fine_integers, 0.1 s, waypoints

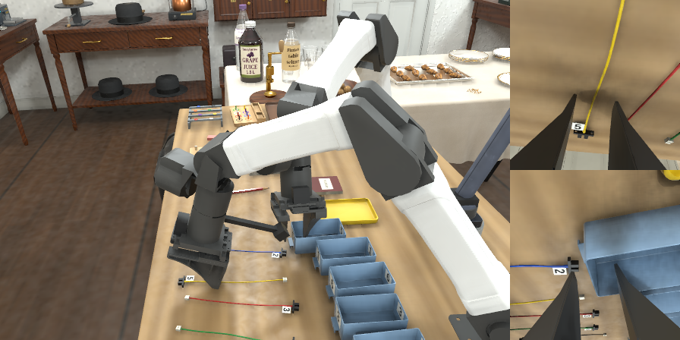R 326 21 34, -2 36 -93, -100 -8 -1, 36. L 474 108 16, 29 0 -96, 3 100 1, 34. Camera 403 673 558, 0 -87 -50, -100 2 -3
32608,2107,3409,-21092,19398,3838,3610,47417,10831,1604,450,28482,98,3435

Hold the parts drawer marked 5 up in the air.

32790,2325,3238,-21092,19398,3838,3611,47376,10854,1363,458,28491,93,3435
